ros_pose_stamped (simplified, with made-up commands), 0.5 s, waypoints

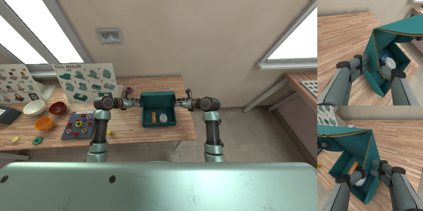R 512 -112 164, 50 55 -67, 54 -80 -25, 0, tips 0 -8 146, 12 11 147, -12 7 145. L 512 124 163, 47 -57 -67, -57 -78 26, 0, tips 0 9 146, 12 -8 147, -12 -6 146. Base. Head 0 57. Camera 123 0 738, 54 0 -84, 0 -100 0
right_pose: {position: {x: 0.5116, y: -0.1123, z: 0.1640}, orientation: {x: -0.887, y: -0.218, z: -0.339, w: 0.226}}
right_gripper: {position: 0.0001}
right_thumb: {thumb_x: 0.0000, thumb_y: -0.0081, thumb_z: 0.1460}
right_index: {index_x: 0.0115, index_y: 0.0108, index_z: 0.1471}
right_middle: {middle_x: -0.0115, middle_y: 0.0075, middle_z: 0.1454}
left_pose: {position: {x: 0.5119, y: 0.1242, z: 0.1632}, orientation: {x: 0.882, y: -0.237, z: 0.333, w: 0.236}}
left_gripper: {position: 0.0000}
left_thumb: {thumb_x: 0.0000, thumb_y: 0.0094, thumb_z: 0.1455}
left_index: {index_x: 0.0115, index_y: -0.0076, index_z: 0.1467}
left_middle: {middle_x: -0.0115, middle_y: -0.0063, middle_z: 0.1459}
base: {forward: 0.0000, left: 0.0000, turn_left: 0.000}
head: {pan: 0.000, tilt: 1.001}

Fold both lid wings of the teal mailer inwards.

right_pose: {position: {x: 0.4809, y: -0.0929, z: 0.1378}, orientation: {x: -0.815, y: -0.149, z: -0.504, w: 0.245}}
right_gripper: {position: 0.0000}
right_thumb: {thumb_x: 0.0000, thumb_y: 0.0059, thumb_z: 0.1387}
right_index: {index_x: 0.0115, index_y: -0.0030, index_z: 0.1421}
right_middle: {middle_x: -0.0115, middle_y: -0.0004, middle_z: 0.1423}
left_pose: {position: {x: 0.4819, y: 0.1063, z: 0.1377}, orientation: {x: 0.813, y: -0.162, z: 0.498, w: 0.254}}
left_gripper: {position: 0.0004}
left_thumb: {thumb_x: 0.0000, thumb_y: -0.0029, thumb_z: 0.1391}
left_index: {index_x: 0.0115, index_y: 0.0024, index_z: 0.1429}
left_middle: {middle_x: -0.0115, middle_y: 0.0033, middle_z: 0.1423}
base: {forward: -0.0001, left: 0.0001, turn_left: 0.000}
